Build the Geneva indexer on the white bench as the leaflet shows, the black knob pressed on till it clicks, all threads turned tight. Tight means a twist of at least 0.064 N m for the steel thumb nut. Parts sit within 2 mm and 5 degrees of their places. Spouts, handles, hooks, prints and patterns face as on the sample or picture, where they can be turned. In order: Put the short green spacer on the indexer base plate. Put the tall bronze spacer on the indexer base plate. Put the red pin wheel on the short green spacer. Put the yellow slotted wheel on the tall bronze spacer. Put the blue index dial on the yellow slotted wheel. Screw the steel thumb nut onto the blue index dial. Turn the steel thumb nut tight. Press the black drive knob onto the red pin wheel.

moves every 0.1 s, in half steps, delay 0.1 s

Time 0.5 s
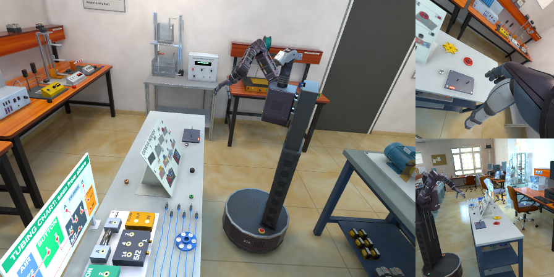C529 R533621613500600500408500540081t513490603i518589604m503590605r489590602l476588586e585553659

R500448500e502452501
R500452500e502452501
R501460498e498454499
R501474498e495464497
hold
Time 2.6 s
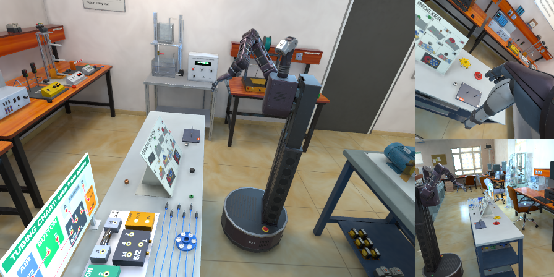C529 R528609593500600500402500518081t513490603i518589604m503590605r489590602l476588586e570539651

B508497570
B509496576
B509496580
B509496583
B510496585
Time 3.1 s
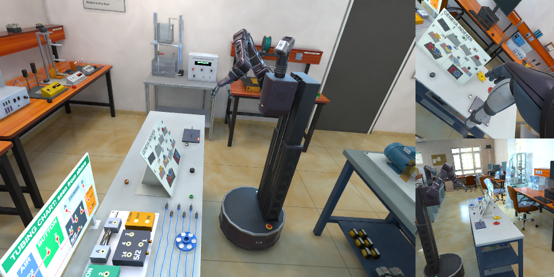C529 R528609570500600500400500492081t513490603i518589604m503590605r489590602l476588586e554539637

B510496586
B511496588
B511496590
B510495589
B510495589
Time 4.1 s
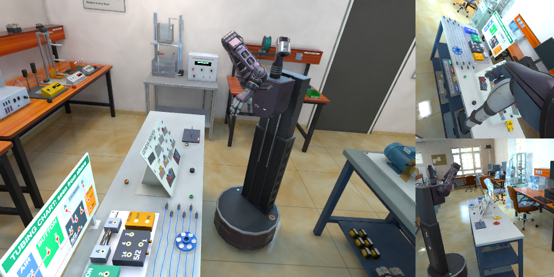C529 R553609521500600500424500435081t513490603i518589604m503590605r489590602l476588586e534539590

B509496577
B508496572
B507497567
B507497562
B507497557
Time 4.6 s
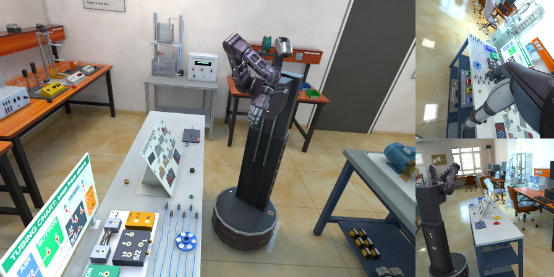C529 R571609507500600500444500417081t513490603i518589604m503590605r489590602l476588586e535539568

B506497551
B505498545
B504498538
B504498532
B503499525
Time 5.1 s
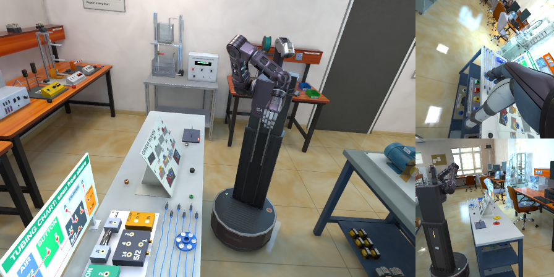C529 R584609500500600500458500409081t513490603i518589604m503590605r489590602l476588586e539539554

B502499518
B501500510
hold
hold
hold
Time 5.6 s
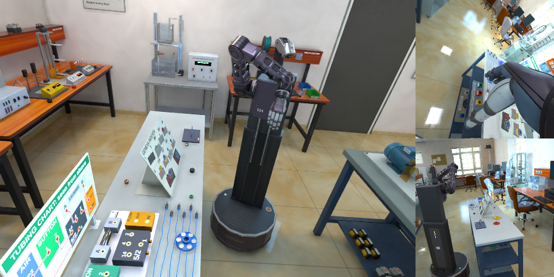C529 R588609499500600500462500407081t513490603i518589604m503590605r489590602l476588586e540539550

hold
Rr500497501
Ri501500500m501500500r500480500l501490505
Ri502500500r501451484l504464503
Rm502500500r502450462l506447484
Rr502469457l504459461
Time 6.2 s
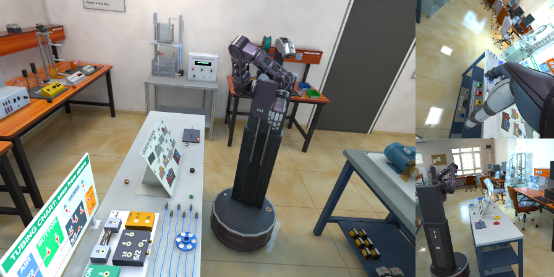C529 R588609499500600500462500407081t513490603i519589604m504590605r490551595l479562592e540539550

Rr501491473l502483464
Rl500499480
Rl501500496
Rr500501496l500500497
R505498496500498500500l500500499
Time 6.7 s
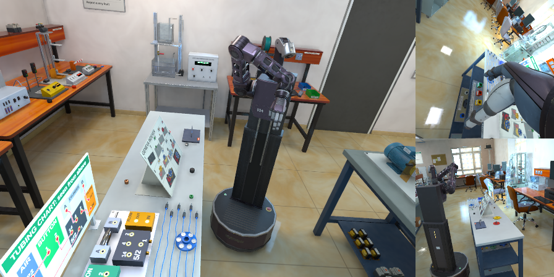C529 R588609499500600500462500407081t513489603i520589604m505590605r491533559l482532552e540539550

R512494489500492497500e492510490
R522488476496486495500l500501500e485522480
R528482463493480493500e476532471
R532476451490474490500e471544465
R531468439488472486500e465556459
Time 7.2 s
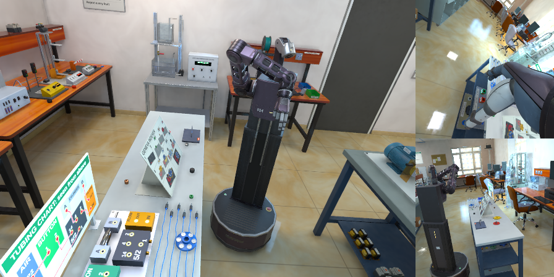C529 R592606493504600497473499404081t513489603i520589604m505590605r491534555l482533550e538543546

R523462426483472486500e460570455
R505458413479476485500e456582455
R481460401476480486500e452596457
R450466390476488488500e453608460
R414482382477498491500e452620467
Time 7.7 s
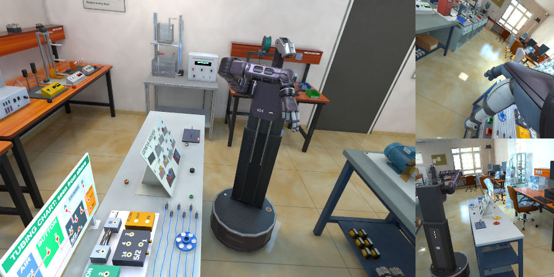C529 R593596472517597484492485401081t513489603i520589604m506590605r491534555l482533550e529560536

R374508380480510493500e454628475
R336544385486518500500e456634486
R307582402494526508500e462640498
R318602429497524508500
R344608457499518504500
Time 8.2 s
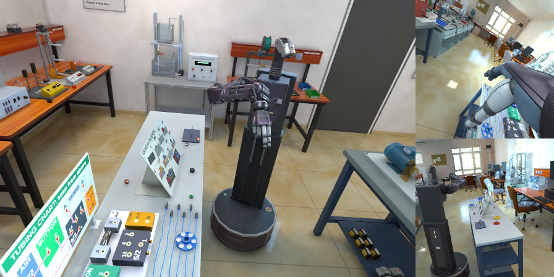C529 R556605444515595472481475405081t513489603i520589604m505590605r491534555l482533550e518591530

R361616479500516503500e499642516
R359634499508518503500e516664519
R354664517517522504500e521654529
R357668537520522509500e509612540
R376660555523520509500e508594545
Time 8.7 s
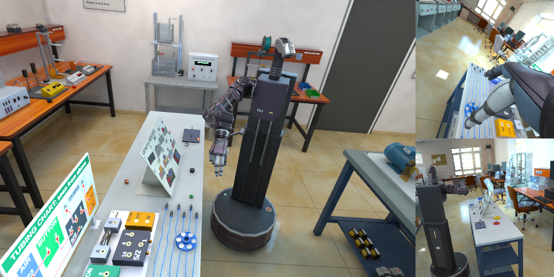C529 R520638442509597477468481407081t513489603i520589604m506590605r491534555l482533550e516623536

R394650568523518509500e508582545
R414634571524514507500e510568541
R431614567521512508500e509554536
R451588556518508505500e508538527
R469560541512506504500e505526521
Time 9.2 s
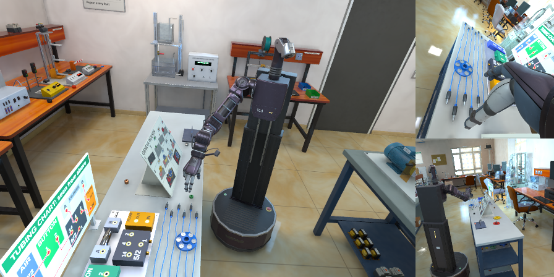C529 R496672459501600496457496410081t513489603i520589604m506590605r491534555l482533550e518642546

R486532524
R498510510502502501500
hold
R503496500
hold
Rt500503501i500496501m500496500
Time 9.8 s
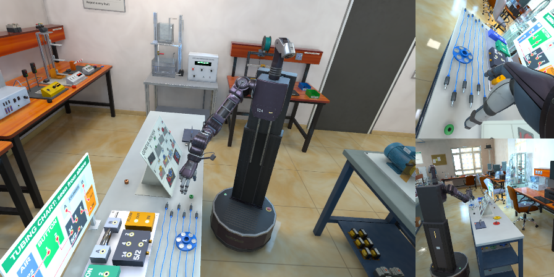C529 R493678464500600500455500411081t513489603i520589604m506590605r491534555l482533550e519645549

R504504508t500512501i500485501m500488500
R506512516m500488500
R508528530t500512500i500489500m500488500
R510540541502500501500t500511500i500489500m500488500
R511552554t500513500i500489500m500488500
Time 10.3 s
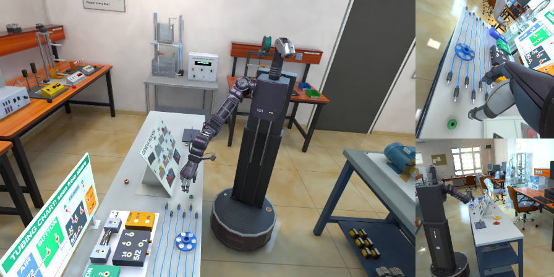C529 R494682467500600500455500411058t513504605i520573606m505575605r491534555l482533550e519648552

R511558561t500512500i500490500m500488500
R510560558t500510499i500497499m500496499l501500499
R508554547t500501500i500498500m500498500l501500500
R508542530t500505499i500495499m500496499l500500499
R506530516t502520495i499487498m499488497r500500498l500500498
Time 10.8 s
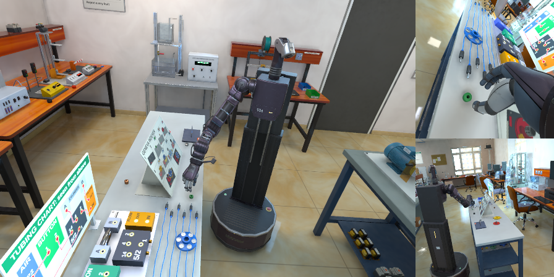C529 R496696480500600500455500411033t513517604i520562605m505563605r491534555l482533550e519658566

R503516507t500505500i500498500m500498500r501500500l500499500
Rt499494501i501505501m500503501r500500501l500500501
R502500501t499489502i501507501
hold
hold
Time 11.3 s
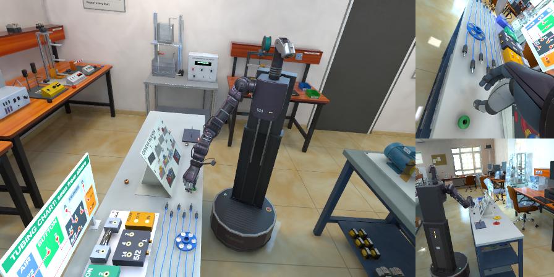C529 R496699482500600500455500411029t512519604i520560605m505561605r492534555l482533550e520659568

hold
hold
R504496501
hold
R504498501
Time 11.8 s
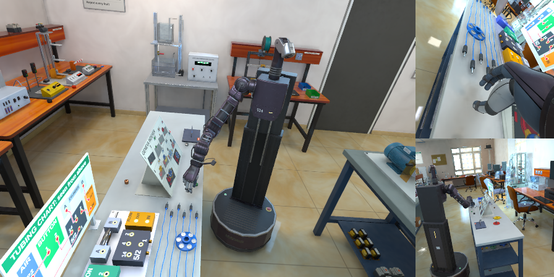C529 R496699482500600500455500411030t513518604i520561605m505561605r492534556l482533550e520659568

hold
hold
R504490512500496500500
R508484527500494500500
R512482557500488500500
R518490579500484500500
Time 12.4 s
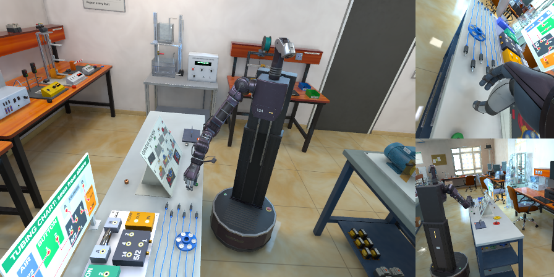C529 R497697485500600500457500410030t513518604i520561605m505561605r492534556l482533550e519660571

R517498590500480500500
R518506586501480498500
R513512565501486498500
R510516538501492498500
R506512516500496500500
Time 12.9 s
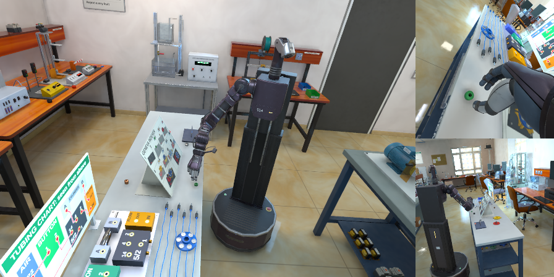C529 R500698504500600500470500404030t513518604i520561605m505561605r492534556l482533550e515661591

hold
hold
hold
R503508495
R505520489
R508532486
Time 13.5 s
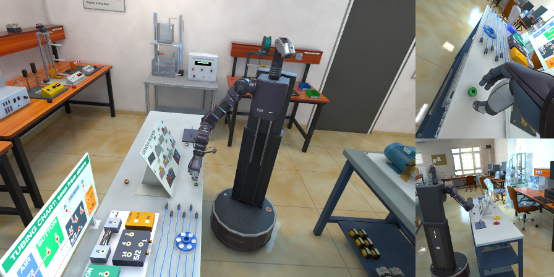C529 R501700504500600500472500404030t513518604i520561605m505561605r492534556l482533550e515662593

R506538487
R506534492
R502526497500500500500
hold
hold
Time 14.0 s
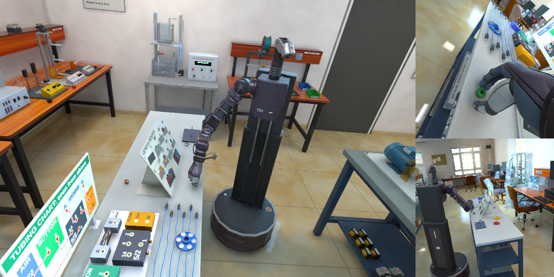C529 R502708502500600500472500404030t513518604i520561605m505561605r492534556l482533550e518663591

R503500500
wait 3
Rt501506500i498500500m498495500
Rt501510500m498493499
Rt501511500i499496501m499492498
Rt500511499i500492499m500492497
Rt500513498i500491498m500492497
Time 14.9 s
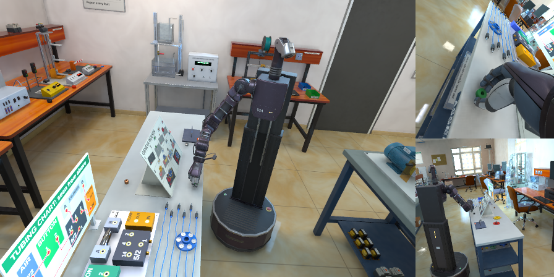C529 R502708502500600500472500404019t514526604i518560605m503555604r492534556l482533550e518664591

Rt500516495m500492496
Rt499517495i500495499m500492496
hold
Rt498517495
Rt497517494
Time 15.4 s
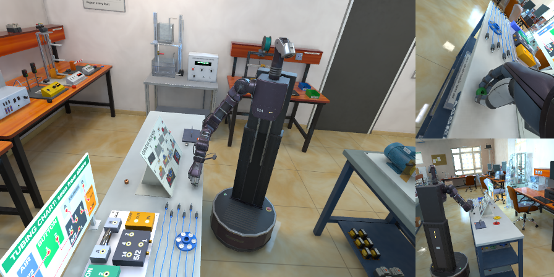C529 R502708502500600500472500404013t514529605i519556605m502554603r492534556l482533550e518664591

hold
hold
R500488500
R500474503
R500450510
